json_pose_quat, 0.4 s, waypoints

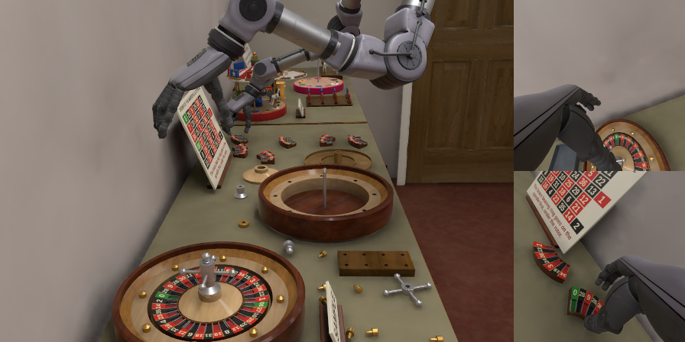R 417 -460 46, 10 2 -99, 96 25 10, 55, tips 15 12 125, 24 82 125, 5 82 125, -11 40 66, -27 38 59. L 593 425 342, 0 0 -100, -100 0 0, 96, tips 15 12 123, 26 -105 124, 5 -106 125, -16 -106 122, -40 -102 103. Base. Camera 619 1271 592, -14 -91 -38, -98 17 -5
{"right": {"position": [0.417, -0.460, 0.046], "rotation": [0.032, 0.611, 0.790, 0.039], "gripper": 0.055, "thumb": [0.015, 0.012, 0.125], "index": [0.024, 0.082, 0.125], "middle": [0.005, 0.082, 0.125], "ring": [-0.011, 0.040, 0.066], "little": [-0.027, 0.038, 0.059]}, "left": {"position": [0.593, 0.425, 0.342], "rotation": [0.000, 0.707, -0.707, 0.000], "gripper": 0.096, "thumb": [0.015, 0.012, 0.123], "index": [0.026, -0.105, 0.124], "middle": [0.005, -0.106, 0.125], "ring": [-0.016, -0.106, 0.122], "little": [-0.040, -0.102, 0.103]}, "base": [0.000, 0.000, 0.000]}

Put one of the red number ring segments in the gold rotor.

{"right": {"position": [0.418, -0.459, 0.019], "rotation": [0.031, 0.608, 0.792, 0.040], "thumb": [0.015, 0.013, 0.125], "index": [0.024, 0.081, 0.125], "little": [-0.027, 0.038, 0.060]}}
